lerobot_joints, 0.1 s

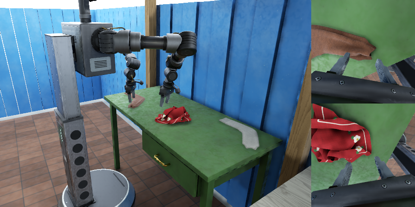R joints 92 39 -125 112 -48 -3 47, 435 -236 915, -6 21 -98, -93 -35 -2, 60. L joints 78 9 -119 109 -71 -26 141, 392 118 851, 10 9 -99, -77 -63 -13, 68. Torso joints 844. Base. Camera -411 -1321 1448, 54 76 -36, 81 -58 0
{"right_j1.pos": 91.5, "right_j2.pos": 39.4, "right_j3.pos": -124.6, "right_j4.pos": 112.3, "right_j5.pos": -47.6, "right_j6.pos": -3.4, "right_j7.pos": 47.2, "right_grip.pos": 55, "left_j1.pos": 77.9, "left_j2.pos": 8.9, "left_j3.pos": -119.1, "left_j4.pos": 109.4, "left_j5.pos": -70.7, "left_j6.pos": -26.1, "left_j7.pos": 140.9, "left_grip.pos": 62, "t1.pos": 844.1, "forward.pos": 0.0, "left.pos": 0.0, "turn_left.pos": 0.0}

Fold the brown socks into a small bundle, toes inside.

{"right_j1.pos": 92.1, "right_j2.pos": 41.8, "right_j3.pos": -124.1, "right_j4.pos": 109.5, "right_j5.pos": -52.8, "right_j6.pos": -1.5, "right_j7.pos": 34.9, "right_grip.pos": 55, "left_j1.pos": 77.8, "left_j2.pos": 8.9, "left_j3.pos": -119.1, "left_j4.pos": 109.4, "left_j5.pos": -70.7, "left_j6.pos": -26.1, "left_j7.pos": 140.7, "left_grip.pos": 62, "t1.pos": 844.2, "forward.pos": -0.1, "left.pos": 0.0, "turn_left.pos": 0.0}
